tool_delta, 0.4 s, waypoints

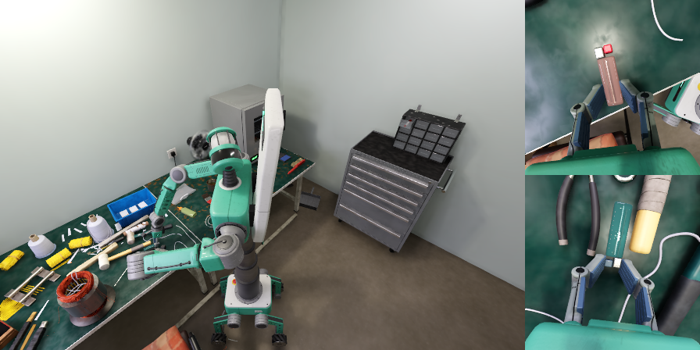R -716 1337 981, -25 96 -16, -53 0 85, 22. L -587 1337 815, -17 94 30, 86 0 50, 23. Base. Camera 1351, 0 61 79, 100 1 0

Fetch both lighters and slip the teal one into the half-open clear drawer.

R514499454500500500478 L516501454500500499477 B500500500
